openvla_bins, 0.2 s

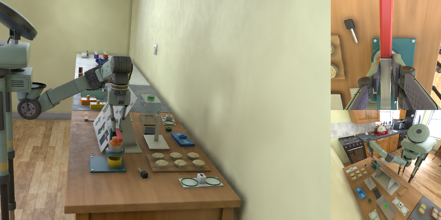R -191 63 1449, -9 96 27, -97 -3 -23, 16. Base. Camera 669, 9 -96 -27

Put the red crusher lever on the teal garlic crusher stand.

127 131 131 128 128 128 1 128 128 128
